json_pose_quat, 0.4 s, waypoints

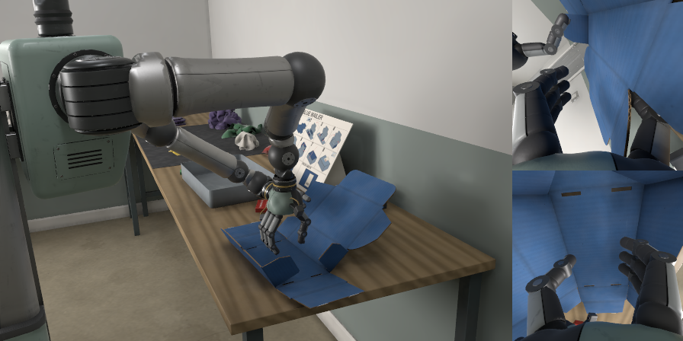R 535 -18 888, 0 0 -100, -99 11 0, 66, tips 0 -43 145, 23 41 147, 0 41 147, -23 41 147. L 671 73 906, 16 -97 -18, 65 23 -72, 86, tips 0 52 145, 23 -50 147, 0 -51 147, -23 -51 147. Base. Camera -84 -971 1425, 47 83 -29, 86 -50 -5
{"right": {"position": [0.535, -0.018, 0.888], "rotation": [0.001, -0.669, 0.744, 0.000], "gripper": 0.066, "thumb": [0.000, -0.043, 0.145], "index": [0.023, 0.041, 0.147], "middle": [0.000, 0.041, 0.147], "ring": [-0.023, 0.041, 0.147]}, "left": {"position": [0.671, 0.073, 0.906], "rotation": [0.281, 0.222, 0.734, -0.577], "gripper": 0.086, "thumb": [0.000, 0.052, 0.145], "index": [0.023, -0.050, 0.147], "middle": [0.000, -0.051, 0.147], "ring": [-0.023, -0.051, 0.147]}, "base": [0.000, 0.000, 0.000]}

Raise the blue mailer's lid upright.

{"right": {"position": [0.536, -0.018, 0.841], "rotation": [0.003, -0.669, 0.743, -0.001], "gripper": 0.067, "thumb": [0.000, -0.044, 0.145]}, "left": {"position": [0.671, 0.072, 0.907], "thumb": [0.000, 0.053, 0.145], "index": [0.023, -0.051, 0.147], "ring": [-0.023, -0.050, 0.147]}}
